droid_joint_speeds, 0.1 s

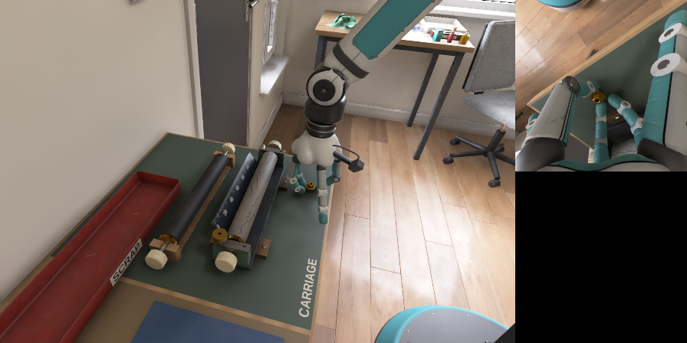R joints 7 51 97 0 32 -11, 604 -67 14, 0 0 -100, 100 6 0, 24, tips 0 -20 146, 110 -36 131, 12 16 146, -12 17 146, -109 -35 132. Torso joints 727. Base. Camera 585 516 495, 19 -77 -61, -96 -27 4

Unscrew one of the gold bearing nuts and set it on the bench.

[0.00, -0.14, 0.06, 0.00, 0.07, 0.00, 0.87, 0.000, 0.000, 0.000, -0.014, 0.001, 0.009, 0.000, 0.000, 0.000, 0.000, 0.000, 0.000, 0.010, 0.003, 0.009, 0.000, 0.000, 0.000, 0.00]
